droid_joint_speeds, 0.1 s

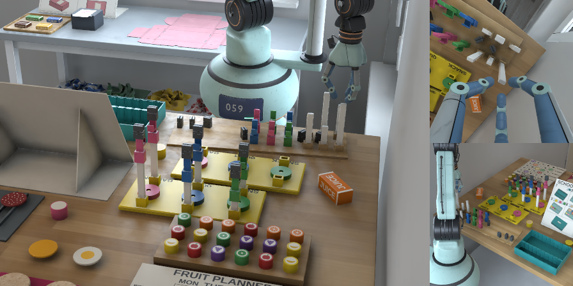R joints -43 19 102 -6 53 -47, 345 325 174, 0 0 -100, -6 100 0, 30, tips 0 -23 147, 20 11 146, -19 11 146. Torso joints 291. Base. Camera 1990 338 862, -87 -19 -46, -22 98 1

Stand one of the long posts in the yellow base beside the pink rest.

[0.01, 0.05, 0.02, -0.01, -0.07, -0.04, 0.79, 0.000, 0.000, 0.000, 0.000, 0.000, 0.000, 0.000, 0.000, 0.000, 0.000, 0.000, 0.000, 0.00]
